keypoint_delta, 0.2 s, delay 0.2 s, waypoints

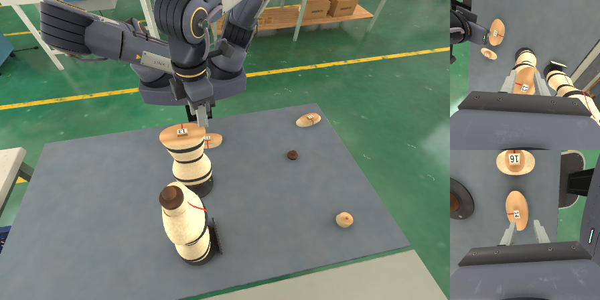R -88 585 565, 0 100 0, -12 0 99, 37. L -74 369 372, -1 100 0, 46 0 -89, 37. Base. Camera 691, -1 81 58, 100 2 0

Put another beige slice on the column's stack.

R504547477500500499500501499 L573526546521500519479500481 B500500500
